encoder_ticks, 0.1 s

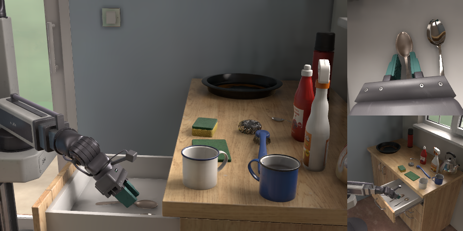R joints 45 28 28 31 -60 129, 495 -331 785, 67 -4 -74, -6 -100 1, 24. Torso joints 451. Base. Camera 662 -1426 1382, -4 95 -31, 100 4 0
2561,28,28,2401,1369,3520,24,451,0,0,2048

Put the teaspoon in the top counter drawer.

2574,23,23,2465,1400,3478,24,451,0,0,2048
